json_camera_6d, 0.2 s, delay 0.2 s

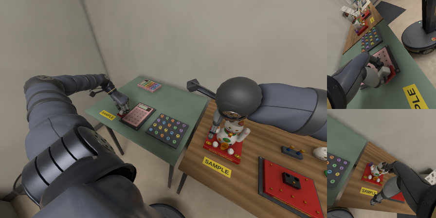R 195 59 414, 0 72 69, 67 -51 53, 96, tips 15 -12 123, 21 106 124, 4 106 125, -13 107 122, -28 104 102. L -266 16 766, -1 72 70, -90 -32 31, 18, tips 16 -29 124, 23 -61 125, 6 -62 125, -10 -40 64, -21 -39 58. Base. Camera 599, 0 -72 -69
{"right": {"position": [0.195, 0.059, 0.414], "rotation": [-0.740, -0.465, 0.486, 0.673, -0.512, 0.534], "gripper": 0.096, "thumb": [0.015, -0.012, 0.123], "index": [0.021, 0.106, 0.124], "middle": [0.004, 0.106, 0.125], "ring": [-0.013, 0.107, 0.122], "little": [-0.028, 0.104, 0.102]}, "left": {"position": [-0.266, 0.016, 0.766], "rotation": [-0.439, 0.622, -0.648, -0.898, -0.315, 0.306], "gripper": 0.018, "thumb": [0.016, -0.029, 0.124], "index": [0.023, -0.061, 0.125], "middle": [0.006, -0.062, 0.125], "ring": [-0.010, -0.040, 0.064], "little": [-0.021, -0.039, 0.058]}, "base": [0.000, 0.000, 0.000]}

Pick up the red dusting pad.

{"right": {"position": [0.195, 0.059, 0.413], "rotation": [-0.740, -0.465, 0.486, 0.673, -0.512, 0.534], "gripper": 0.096, "thumb": [0.015, -0.012, 0.123], "index": [0.021, 0.106, 0.124], "middle": [0.004, 0.106, 0.125], "ring": [-0.013, 0.107, 0.122], "little": [-0.028, 0.104, 0.102]}, "left": {"position": [-0.245, 0.032, 0.772], "rotation": [-0.513, 0.593, -0.621, -0.858, -0.353, 0.372], "gripper": 0.004, "thumb": [0.017, -0.053, 0.115], "index": [0.022, -0.051, 0.122], "middle": [0.006, -0.051, 0.120], "ring": [-0.010, -0.040, 0.060], "little": [-0.020, -0.039, 0.055]}, "base": [0.000, 0.000, 0.002]}
